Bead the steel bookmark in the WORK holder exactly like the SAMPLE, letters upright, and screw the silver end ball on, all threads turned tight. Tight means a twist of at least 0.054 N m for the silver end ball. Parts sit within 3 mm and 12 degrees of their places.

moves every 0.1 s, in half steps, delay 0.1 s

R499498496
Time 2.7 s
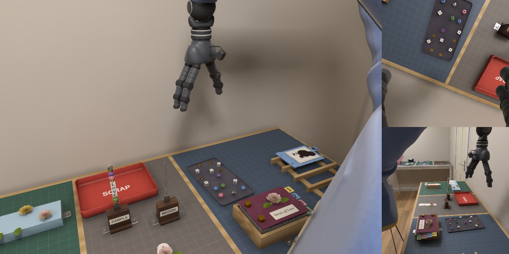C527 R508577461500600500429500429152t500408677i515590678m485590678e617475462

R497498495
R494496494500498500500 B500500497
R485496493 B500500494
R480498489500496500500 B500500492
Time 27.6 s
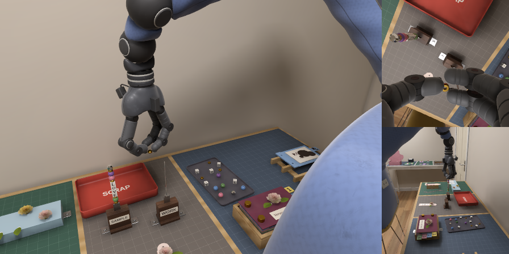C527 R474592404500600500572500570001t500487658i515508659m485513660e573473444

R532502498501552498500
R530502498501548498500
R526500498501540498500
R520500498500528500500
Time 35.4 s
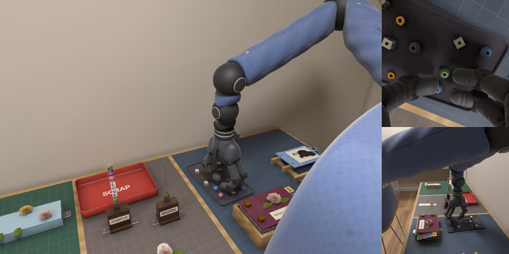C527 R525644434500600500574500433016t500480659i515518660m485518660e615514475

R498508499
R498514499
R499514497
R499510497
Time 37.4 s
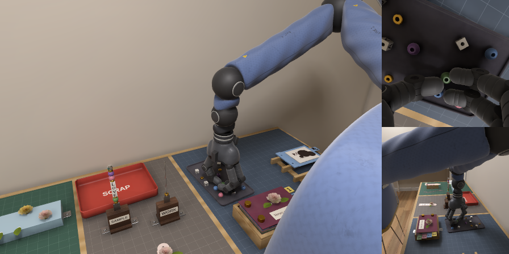C527 R525646435500600500574500433003t500486659i515514660m485509659e614515475

R499480497
R499480496
hold
R499494497
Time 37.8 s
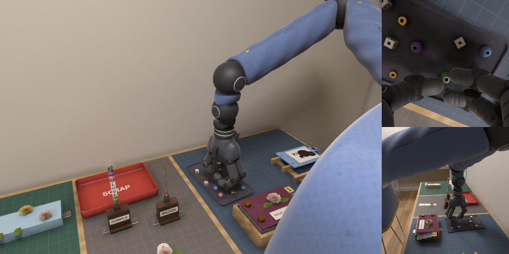C527 R525643435500600500574500433002t500486659i515514661m485508658e615513474

hold
hold
R499482497
R496464494
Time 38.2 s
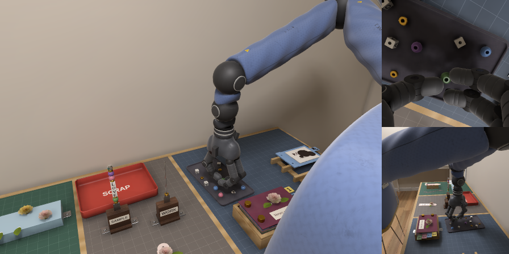C527 R525642435500600500574500433002t500486659i515514661m485508658e615512474

R486444487500508500500
R474430478500518500500e491458484
R459428471500528500500e475454481
R450434466500534500500
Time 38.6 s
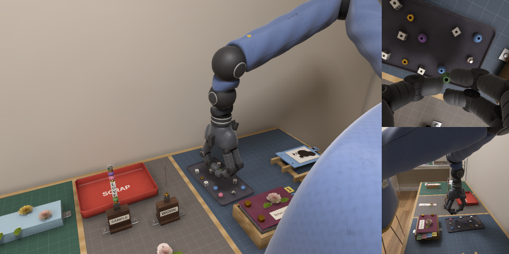C527 R519628431500600500566500424002t500486659i515514661m485508658e612503470

R447438463500538500500
R447436463500538500500
R450438462498538499500
R450438462498538499500e459464478
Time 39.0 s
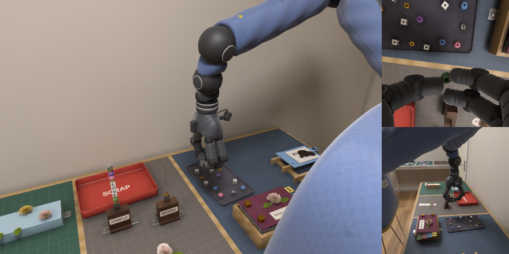C527 R508615423500600500541500409002t500486659i515514661m485508658e603496466

R448438461500536500500
R444438460500536500500e455462472
R444442460500536500500e455442457
R444446460500536500500e456442456
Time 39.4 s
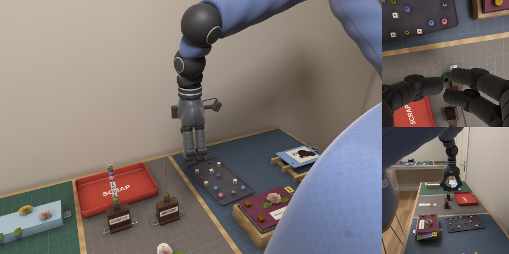C527 R497602415500600500515500401002t500486659i515514661m485508658e592485458

R443452457500532500500e453464465
R445462458498526499500e451486477
R449472464498516499500e453492482
R456482468
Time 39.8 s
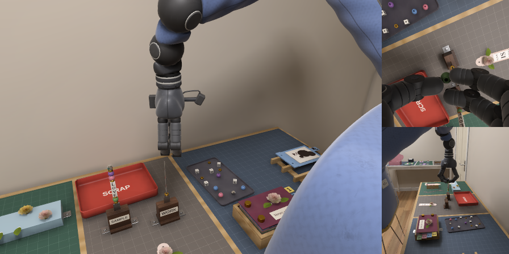C527 R485594407501600499495499400002t500486659i515514661m485508658e581478451

R468492475499502502500
R480498483
hold
hold
